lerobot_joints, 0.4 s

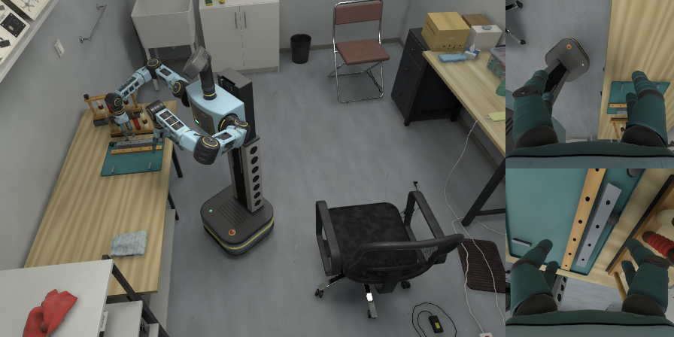R joints 44 96 -51 109 -88 84 -62, 373 -466 929, -3 0 -100, -24 -97 1, 102, tips 19 -59 131, 19 59 131, -19 59 131, -19 -59 131. L joints 114 27 -82 109 -63 100 50, 349 37 1126, 0 0 -100, 81 -59 0, 112, tips 19 66 131, 19 -66 131, -19 -66 131, -19 66 131. Torso joints 684. Base. Camera 784 1250 2262, -41 -54 -74, -76 65 -5
{"right_j1.pos": 44.2, "right_j2.pos": 96.0, "right_j3.pos": -50.9, "right_j4.pos": 108.9, "right_j5.pos": -87.8, "right_j6.pos": 84.1, "right_j7.pos": -61.7, "right_grip.pos": 91, "right_thumb_x.pos": 18.6, "right_thumb_y.pos": -59.2, "right_thumb_z.pos": 130.8, "right_index_x.pos": 18.6, "right_index_y.pos": 58.9, "right_index_z.pos": 131.4, "right_middle_x.pos": -18.6, "right_middle_y.pos": 58.9, "right_middle_z.pos": 131.1, "right_ring_x.pos": -18.6, "right_ring_y.pos": -58.6, "right_ring_z.pos": 131.4, "left_j1.pos": 114.5, "left_j2.pos": 26.7, "left_j3.pos": -82.1, "left_j4.pos": 109.2, "left_j5.pos": -62.8, "left_j6.pos": 99.6, "left_j7.pos": 50.4, "left_grip.pos": 100, "left_thumb_x.pos": 18.5, "left_thumb_y.pos": 66.1, "left_thumb_z.pos": 131.0, "left_index_x.pos": 18.6, "left_index_y.pos": -66.1, "left_index_z.pos": 131.0, "left_middle_x.pos": -18.6, "left_middle_y.pos": -66.1, "left_middle_z.pos": 131.0, "left_ring_x.pos": -18.6, "left_ring_y.pos": 66.1, "left_ring_z.pos": 131.0, "t1.pos": 684.3, "forward.pos": 0.0, "left.pos": 0.0, "turn_left.pos": 0.0}

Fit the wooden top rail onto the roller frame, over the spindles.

{"right_j1.pos": 41.4, "right_j2.pos": 86.9, "right_j3.pos": -52.5, "right_j4.pos": 111.1, "right_j5.pos": -96.3, "right_j6.pos": 80.8, "right_j7.pos": -34.6, "right_grip.pos": 92, "right_thumb_x.pos": 18.6, "right_thumb_y.pos": -59.1, "right_thumb_z.pos": 130.6, "right_index_x.pos": 18.6, "right_index_y.pos": 59.3, "right_index_z.pos": 131.3, "right_middle_x.pos": -18.6, "right_middle_y.pos": 59.2, "right_middle_z.pos": 131.6, "right_ring_x.pos": -18.6, "right_ring_y.pos": -58.9, "right_ring_z.pos": 131.3, "left_j1.pos": 114.5, "left_j2.pos": 26.7, "left_j3.pos": -82.1, "left_j4.pos": 109.2, "left_j5.pos": -62.8, "left_j6.pos": 99.6, "left_j7.pos": 50.4, "left_grip.pos": 100, "left_thumb_x.pos": 18.5, "left_thumb_y.pos": 66.1, "left_thumb_z.pos": 131.0, "left_index_x.pos": 18.6, "left_index_y.pos": -66.1, "left_index_z.pos": 131.0, "left_middle_x.pos": -18.6, "left_middle_y.pos": -66.1, "left_middle_z.pos": 131.0, "left_ring_x.pos": -18.6, "left_ring_y.pos": 66.1, "left_ring_z.pos": 131.0, "t1.pos": 684.3, "forward.pos": 0.0, "left.pos": 0.0, "turn_left.pos": 0.0}
